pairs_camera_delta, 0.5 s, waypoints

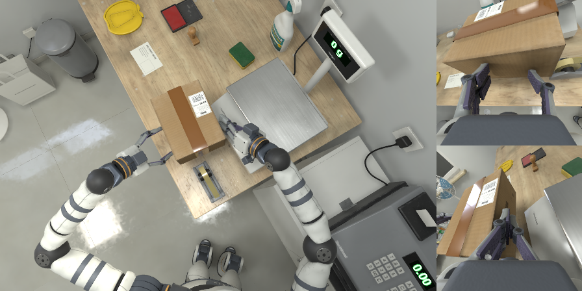R 19 -77 895, -62 -51 60, 78 -30 55, 0. L -180 -7 901, 60 -45 66, 48 86 15, 76. Camera 1049, 0 -19 -98

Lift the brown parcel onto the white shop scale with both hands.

R: position x=+110 y=-12 z=-21 rotation rx=+4.2 ry=-3.4 rz=+6.9 | L: position x=+115 y=-38 z=-18 rotation rx=+0.5 ry=+1.8 rz=+6.6 grip=-1
